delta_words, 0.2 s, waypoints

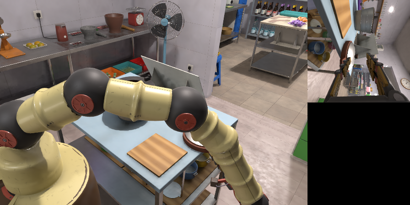R 256 670 732, -24 10 97, -11 -99 7, 55. Base. Camera 1569, 1 52 85, 100 -1 0

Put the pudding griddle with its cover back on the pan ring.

R right 14 down 53 near 10 tipaway 5 cw 5 tipleft 5 B500500500
